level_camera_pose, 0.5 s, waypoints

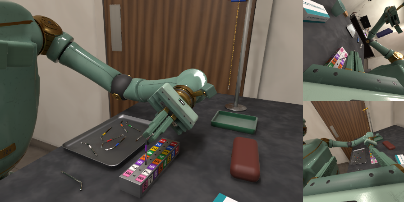R -170 15 212, 30 16 94, 93 17 -33, 110. L 0 211 405, -52 26 -81, -68 -71 21, 3. Camera 308, 0 33 94, 100 0 0
R458504303530516594593517467110 L500553351448526419432429521003

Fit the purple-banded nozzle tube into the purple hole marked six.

L500556351448526419432429521000
